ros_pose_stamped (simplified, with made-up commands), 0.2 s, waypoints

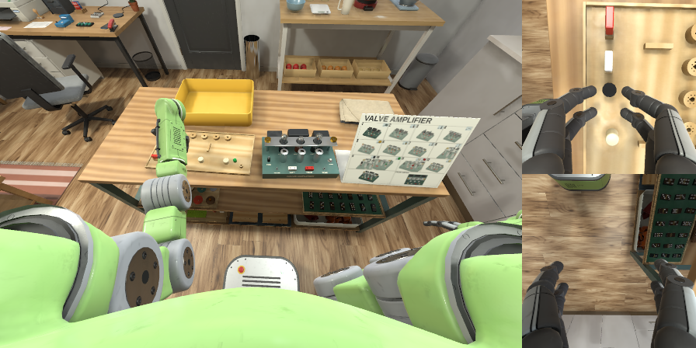R 218 -593 869, 0 0 -100, 100 3 0, 126, tips 18 -74 147, 18 74 147, -18 74 147, -18 -74 147. L 575 394 842, 0 26 -97, 100 -4 -1, 35, tips 18 25 147, 18 -26 146, -18 -26 147, -18 26 146. Base. Camera 101 3 1480, 52 2 -86, 4 -100 0
right_pose: {position: {x: 0.2177, y: -0.5935, z: 0.8688}, orientation: {x: 0.696, y: 0.718, z: -0.001, w: 0.000}}
right_gripper: {position: 0.1261}
right_thumb: {thumb_x: 0.0184, thumb_y: -0.0739, thumb_z: 0.1467}
right_index: {index_x: 0.0184, index_y: 0.0737, index_z: 0.1467}
right_middle: {middle_x: -0.0184, middle_y: 0.0737, middle_z: 0.1467}
right_ring: {ring_x: -0.0184, ring_y: -0.0737, ring_z: 0.1467}
left_pose: {position: {x: 0.5749, y: 0.3938, z: 0.8423}, orientation: {x: -0.716, y: -0.686, z: -0.092, w: 0.093}}
left_gripper: {position: 0.0352}
left_thumb: {thumb_x: 0.0184, thumb_y: 0.0254, thumb_z: 0.1468}
left_index: {index_x: 0.0184, index_y: -0.0258, index_z: 0.1462}
left_middle: {middle_x: -0.0184, middle_y: -0.0259, middle_z: 0.1466}
left_ring: {ring_x: -0.0184, ring_y: 0.0259, ring_z: 0.1464}
base: {forward: 0.0000, left: 0.0000, turn_left: 0.000}

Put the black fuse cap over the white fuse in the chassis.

right_pose: {position: {x: 0.2173, y: -0.5939, z: 0.8685}, orientation: {x: 0.696, y: 0.718, z: -0.001, w: 0.001}}
right_index: {index_x: 0.0184, index_y: 0.0736, index_z: 0.1467}
right_middle: {middle_x: -0.0184, middle_y: 0.0736, middle_z: 0.1467}
right_ring: {ring_x: -0.0184, ring_y: -0.0736, ring_z: 0.1467}
left_pose: {position: {x: 0.5753, y: 0.3926, z: 0.8432}, orientation: {x: -0.715, y: -0.686, z: -0.095, w: 0.091}}
left_thumb: {thumb_x: 0.0184, thumb_y: 0.0255, thumb_z: 0.1468}
left_index: {index_x: 0.0184, index_y: -0.0259, index_z: 0.1462}
left_middle: {middle_x: -0.0184, middle_y: -0.0259, middle_z: 0.1467}
left_ring: {ring_x: -0.0184, ring_y: 0.0258, ring_z: 0.1465}
base: {forward: 0.0000, left: -0.0001, turn_left: 0.000}
